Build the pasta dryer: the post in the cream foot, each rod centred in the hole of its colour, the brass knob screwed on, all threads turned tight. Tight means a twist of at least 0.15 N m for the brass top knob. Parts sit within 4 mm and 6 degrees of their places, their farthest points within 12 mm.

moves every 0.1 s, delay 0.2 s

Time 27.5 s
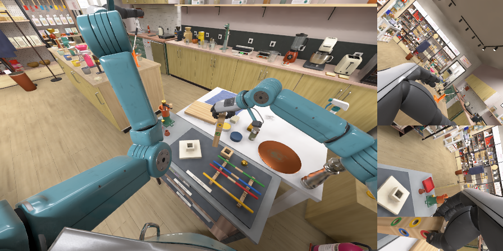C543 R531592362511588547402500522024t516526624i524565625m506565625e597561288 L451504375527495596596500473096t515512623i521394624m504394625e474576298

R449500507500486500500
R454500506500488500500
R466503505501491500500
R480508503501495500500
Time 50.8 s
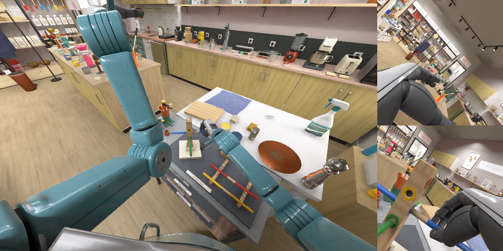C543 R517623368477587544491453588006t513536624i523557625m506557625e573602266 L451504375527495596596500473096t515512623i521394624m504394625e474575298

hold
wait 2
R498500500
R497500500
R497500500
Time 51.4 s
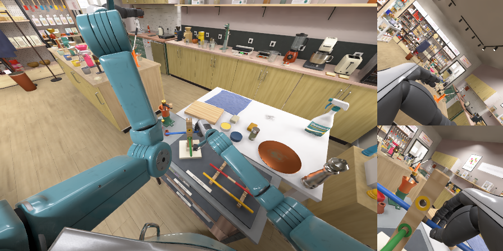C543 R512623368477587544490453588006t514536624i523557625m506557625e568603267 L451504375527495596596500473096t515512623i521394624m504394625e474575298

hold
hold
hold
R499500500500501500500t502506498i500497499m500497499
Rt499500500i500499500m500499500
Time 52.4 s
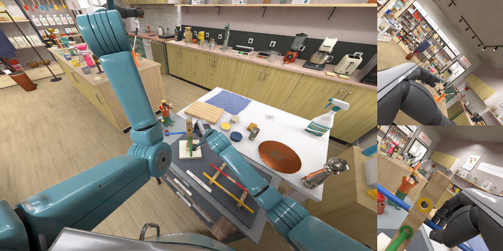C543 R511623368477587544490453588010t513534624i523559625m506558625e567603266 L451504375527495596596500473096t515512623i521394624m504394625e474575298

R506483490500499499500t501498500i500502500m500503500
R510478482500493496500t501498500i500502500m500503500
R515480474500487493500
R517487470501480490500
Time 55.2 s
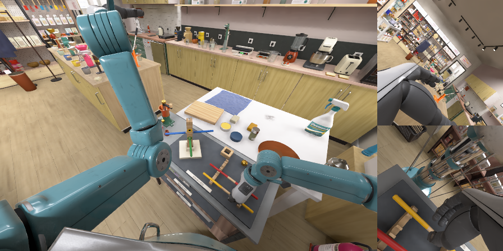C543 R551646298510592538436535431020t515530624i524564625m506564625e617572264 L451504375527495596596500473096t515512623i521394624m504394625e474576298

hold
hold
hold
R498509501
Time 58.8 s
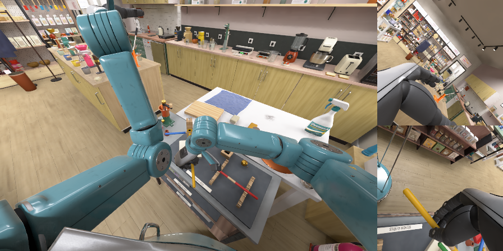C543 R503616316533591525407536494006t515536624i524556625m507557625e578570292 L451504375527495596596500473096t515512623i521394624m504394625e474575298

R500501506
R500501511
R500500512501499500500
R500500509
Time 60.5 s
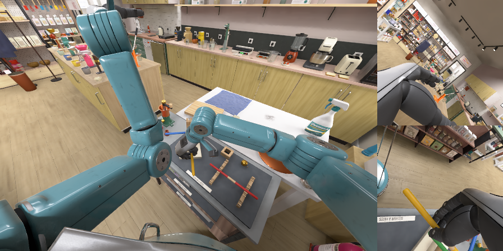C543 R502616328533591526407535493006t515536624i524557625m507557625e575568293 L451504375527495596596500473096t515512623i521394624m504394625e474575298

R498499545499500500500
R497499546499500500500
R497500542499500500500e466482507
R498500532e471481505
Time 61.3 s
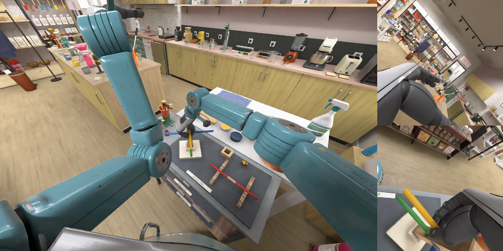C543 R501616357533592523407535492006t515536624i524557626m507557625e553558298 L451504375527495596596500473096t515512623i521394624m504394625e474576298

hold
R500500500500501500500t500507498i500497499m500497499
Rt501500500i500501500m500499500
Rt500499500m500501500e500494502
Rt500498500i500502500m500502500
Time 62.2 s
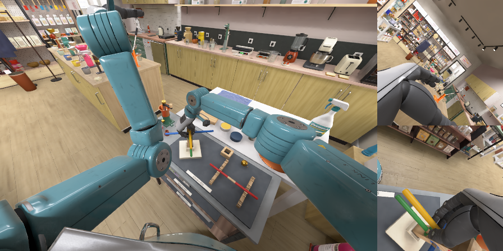C543 R501616357533592522407535493012t515533625i524559626m507560625e554556298 L451504375527495596596500473096t515512623i521394624m504394625e474576298

R501477488502508502500t500498500i500503500m500502500
R511479482504515505500
R522487479506522508500e559499496
R529495478507525510500e562501490
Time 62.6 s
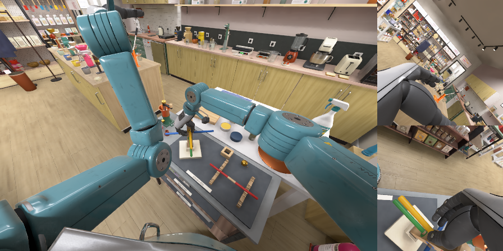C543 R501609354533592522406534501018t515530625i524564626m507563625e564554299 L451504375527495596596500473096t515512623i521394624m504394625e474576298

R531500477507527511500e557507485
R530502477507527510500
R529504478507527510500
R529507479507527510500
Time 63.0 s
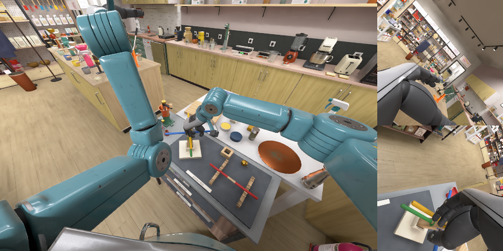C543 R511607346529593521408521532019t515530625i524564626m507564625e582555296 L451504375527495596596500473096t515512623i521394624m504394625e474576298

R528510480507527510500
R528513480507527510500
R527515480507527510500
R526517481507528510500
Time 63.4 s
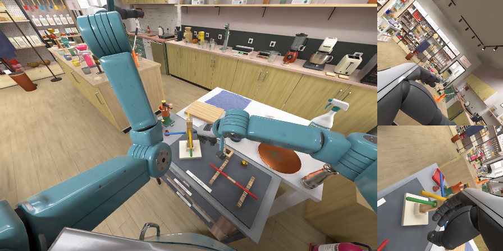C543 R524610337522595521429501570019t515530625i524564626m507564625e601564284 L451504375527495596596500473096t515512623i521394624m504394625e474576298

R526519482508528509500
R526521483508527509500
R525522482508527509500e508524475
R525523482507527510500
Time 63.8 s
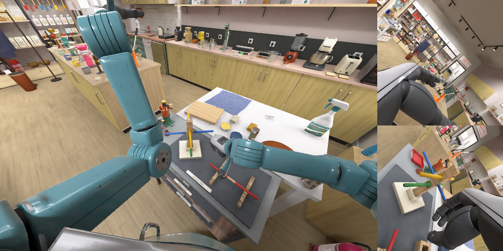C543 R535617329518596524462484591019t515530625i524564626m507564625e607576272 L451504375527495596596500473096t515512623i521394624m504394625e474576298

R525523482507527510500
R525523483508527509500
R525523482508527509500
R525523482508527509500e498518478
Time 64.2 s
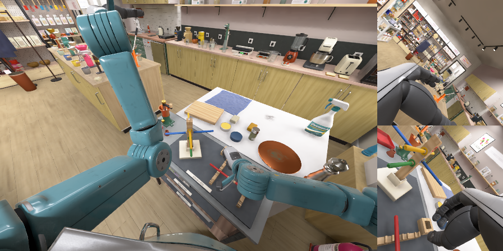C543 R545627321514595528502472596019t515530625i524564626m507564625e609585261 L451504375527495596596500473096t515512623i521394624m504394625e474576298

R525523482507527509500
R524525483507527509500
R521530485506523508500
R516533489505517506500
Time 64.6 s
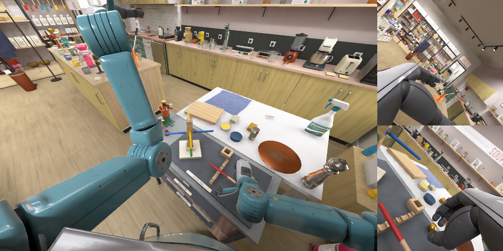C543 R556636314513594533542465584019t515530625i524564626m507564625e608592252 L451504375527495596596500473096t515512623i521394624m504394625e474576298

R509528494503510503500e493509492
R503520497501505501500
R500511499
R500504500500500500500
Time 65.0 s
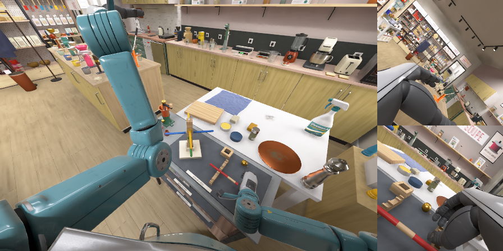C543 R562648310513592536562464570019t515530625i524564626m507564625e605597247 L451504375527495596596500473096t515512623i521394624m504394625e474576298

hold
hold
R500509500
R500518500
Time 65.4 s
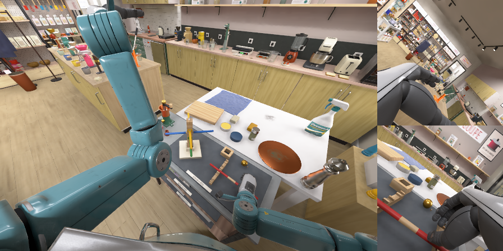C543 R562650310513592536562464570019t515530625i524564626m507564625e605597247 L451504375527495596596500473096t515512623i521394624m504394625e474576298

R500520499
R500517499t500504500i500496500m499497500
R500510500t500506500i500494500m499494500
R500503501500500501500i500494500
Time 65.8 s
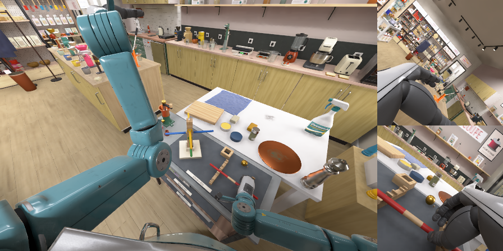C543 R562655310513592536562464570019t515530625i524564626m507564625e603599246 L451504375527495596596500473096t515512623i521394624m504394625e474576298

Rt500505500i500494500m500494500
R500500500500500500500i500494500m500494500
Rt500502499i500498499m500499499
Rt500507497i499497498m500498498
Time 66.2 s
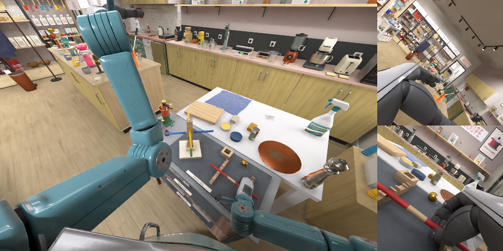C543 R562658310513593536562465570009t515535625i524558626m506558626e603599246 L451504375527495596596500473096t515512623i521394624m504394625e474576298

Rt501513495i498495497m500496496
R500498500t501515495i498493498m500494497
R500489500
R500477502500499500500i499493498e508492505
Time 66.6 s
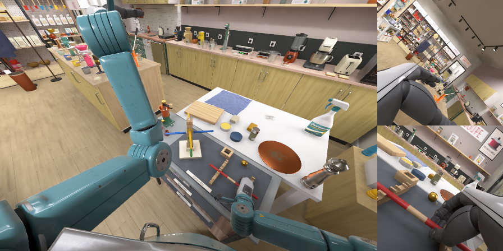C543 R562658310513593536562464570006t515536624i524557625m506557625e603599246 L451504375527495596596500473096t515512623i521394624m504394625e474576298

R500467510501495500500t502513496i499493497e513487509
R499462519502491500500e515483511
R499458528502488500500e517479513
R499456532502486500500e518475514
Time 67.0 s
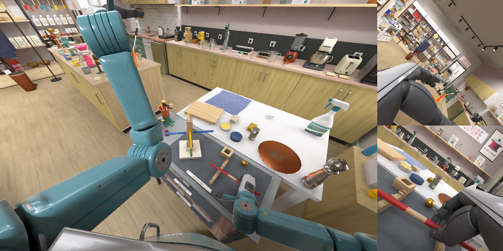C543 R562648313511592537559464572006t515536624i524557625m507557625e607594248 L451504375527495596596500473096t515512623i521394624m504394625e474575298

R498455534503485500500e517474513
R498456534503484500500e516474512
R498458536503484500500e515473512
R498461539503484500500e512473513
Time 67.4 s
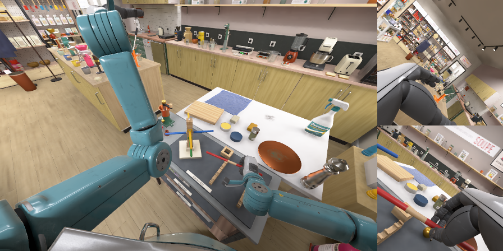C543 R560630326503591542543461581006t515536624i524557625m507557625e614584254 L451504375527495596596500473096t515512623i521394624m504394625e474576298

R498465543503484500500e509475513
R498470546503483500500e505478514
R498478550503483500500e501482517
R497485553503484501500e495485521
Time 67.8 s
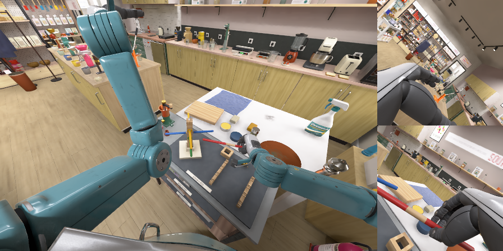C543 R559614343494589545523458588006t515536624i524557625m507557625e618574260 L451504375527495596596500473096t515512623i521394624m504394625e474576298

R496491551503485501500e491489522
R495494545503487500500e489490521
R491498529502491500500
R487499513
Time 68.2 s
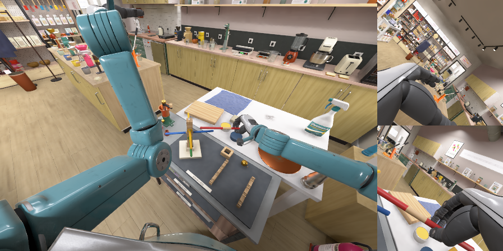C543 R557608364483587546503454589006t515536624i524557625m507557625e615568269 L451504375527495596596500473096t515512623i521394624m504394625e474575298

R490501503
R496500501501500500500
hold
R501501500
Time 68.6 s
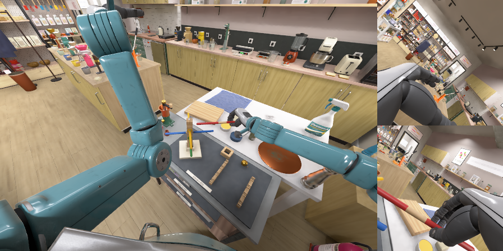C543 R553607370481587546498453588006t515536624i524557625m507557625e612568272 L451504375527495596596500473096t515512623i521394624m504394625e474576298

hold
hold
R495502500
R490503500t503513496
R489503500
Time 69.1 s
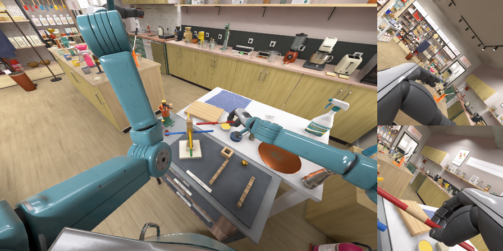C543 R553607370481586546498452588006t515536624i524557625m507557625e612569272 L451504375527495596596500473096t515512623i521394624m504394625e474576298

R491502500
R493501500
R494500500
R492500500
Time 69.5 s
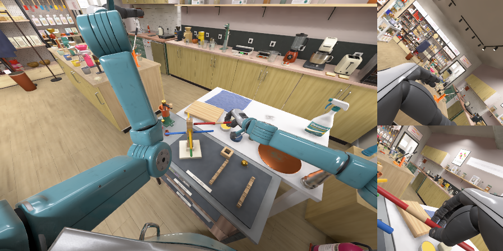C543 R549608370481587546498453588006t516536624i524557625m507557625e609570273 L451504375527495596596500473096t515512623i521394624m504394625e474576298

R491500499
R494499499
R497499500
hold
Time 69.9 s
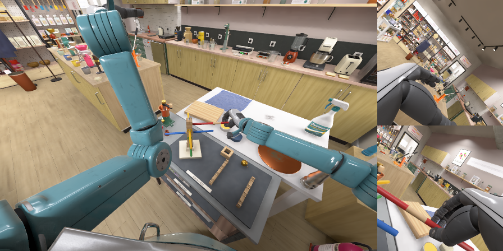C543 R546608370481587546498453588006t515536624i524557625m507557625e608571274 L451504375527495596596500473096t515512623i521394624m504394625e474576298

R499500500
hold
R495500500
R487499500500500499500
R477499499500499498500
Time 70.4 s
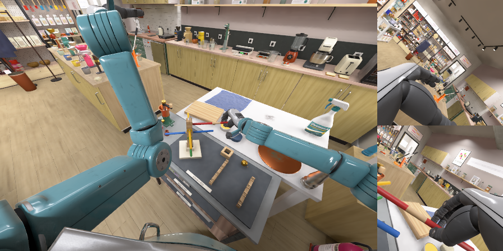C543 R545608370481587546498453588006t515536624i524557625m507557625e607571275 L451504375527495596596500473096t515512623i521394624m504394625e474576298

R467500498e482503514
R458501498500500499500
R452501497500500499500
R450501496500499498500
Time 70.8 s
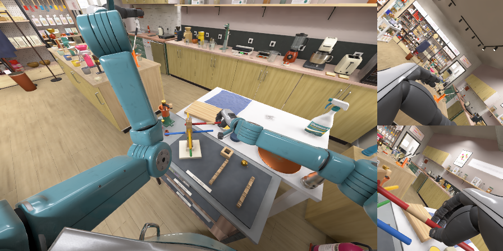C543 R536608369482587546497453588006t515536624i524557625m507557625e603572278 L451504375527495596596500473096t515512623i521394624m504394625e473575298

R451500496t504513496e466505516
R458500497500500499500
R468500498500500499500
R480501498
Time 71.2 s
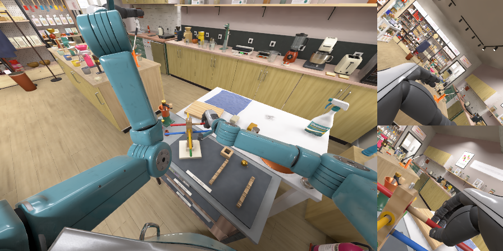C543 R516608368484587546496453588006t515536624i524557625m507557625e588576285 L451504375527495596596500473096t515512623i521394624m504394625e474576298

hold
hold
hold
R497501500
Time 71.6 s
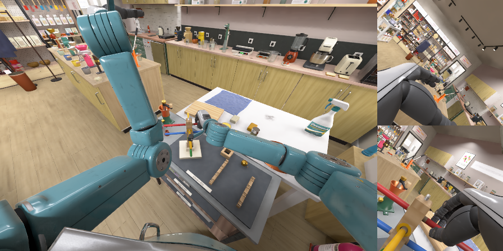C543 R512609368485587546496453588006t515536624i524557625m507557625e584577287 L451504375527495596596500473096t515512623i521394624m504394625e474576298

R496501500
hold
R499500500
hold
hold
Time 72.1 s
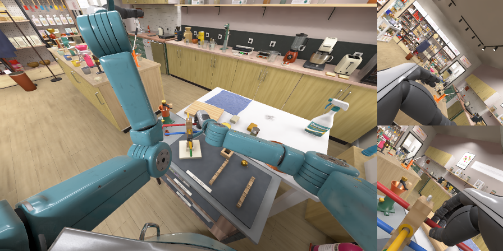C543 R511609368485587546495453588006t515536624i524557625m507557625e583577287 L451504375527495596596500473096t515512623i521394624m504394625e474576298

Rt502507498i499497499m499497499
Rt499500500i500499500m500499500
Rt500499500i500501500m500501500
Rt500498500i500502500m500502500
Rt501498500i500502500m500503500
R500498499t501498500i500503500m500503500
R502490495t500494500i500507500m500507500
R507481490t500498500i500502500m500502500
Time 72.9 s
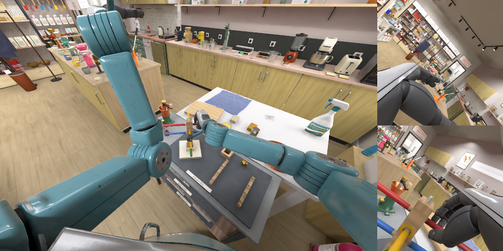C543 R511609367485587546495453588012t515533624i524560625m506560625e583577287 L451504375527495596596500473096t515512623i521394624m504394625e474576298

R518478485497496497500t500494500i500506500m500506500
R531480482493492494500t500490500i500510500m500510500e539474494
R544488483490488492500t500485500i500515500m500515500e547467489
R550498484488486491500m500512500e547467484
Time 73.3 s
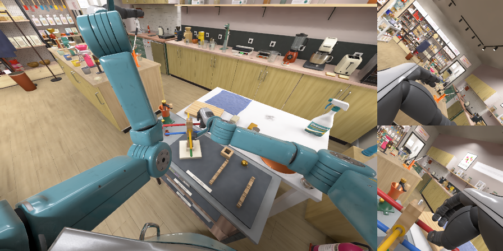C543 R518601362486590542489457589026t515527625i524567625m507567625e593571286 L451504375527495596596500473096t515512623i521394624m504394625e474576298

R551509485486485489500t500492500e541469482
R549517487486484489500
R546525488486484489500
R544531489486485489500
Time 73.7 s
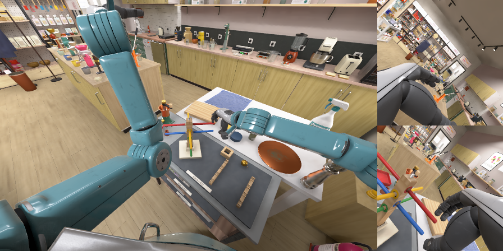C543 R536602355492596525468474591049t515515625i524579626m507579625e607561281 L451504375527495596596500473096t515512623i521394624m504394625e474576298

R540535489487485489500
R538538489487485490500
R537539490487485490500
R536540490487485490500
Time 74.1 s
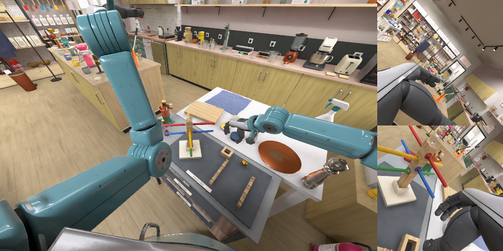C543 R556618349505600504444500583050t515514625i524579626m507579625e615555275 L451504375527495596596500473096t515512623i521394624m504394625e474576298

R535540489487485489500
R534541489488485490500
R527541491491488492500
R519540494493492494500e487514507
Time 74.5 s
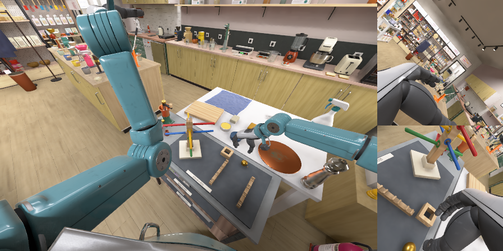C543 R570632345519598490431520570050t515514625i524579626m507579625e613557276 L451504375527495596596500473096t515512623i521394624m504394625e474576298

R511532497496495496500
R505522499
R501511500
R500504500
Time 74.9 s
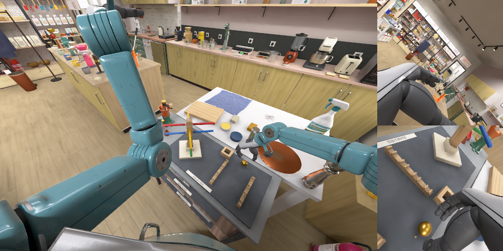C543 R577648343527595484426531560050t515514625i524579626m507579625e608564278 L451504375527495596596500473096t515512623i521394624m504394625e474575298

hold
hold
R499507501
R500514501501500500500
R500519501
